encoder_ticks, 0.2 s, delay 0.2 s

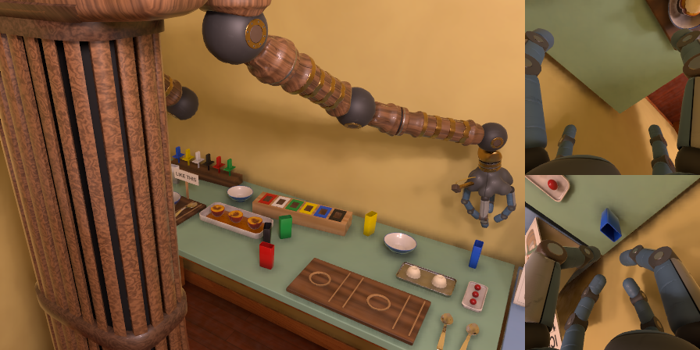R joints 15 58 71 47 -49 -67 -58, 743 -750 194, 20 -15 -97, 98 -2 20, 55, tips 0 -37 179, 28 0 179, 0 38 179, -28 0 179. L joints -14 48 87 97 -49 -97 11, 528 598 227, 0 0 -100, 0 -100 0, 195, tips 0 110 179, 110 0 179, 0 -110 179, -110 0 179. Torso joints 587. Base. Camera -648 -738 898, 78 46 -43, 51 -86 1
2216,2711,2857,2581,1495,1282,1383,55,0,-37,179,28,0,179,0,38,179,-28,0,179,1887,2599,3041,3153,1494,947,2168,195,0,110,179,110,0,179,0,-110,179,-110,0,179,587,0,0,2048

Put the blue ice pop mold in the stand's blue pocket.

2213,2717,2867,2584,1485,1282,1380,55,0,-37,179,28,0,179,0,37,179,-28,0,179,1888,2600,3036,3156,1492,941,2168,195,0,110,179,110,0,179,0,-110,179,-110,0,179,565,0,0,2048
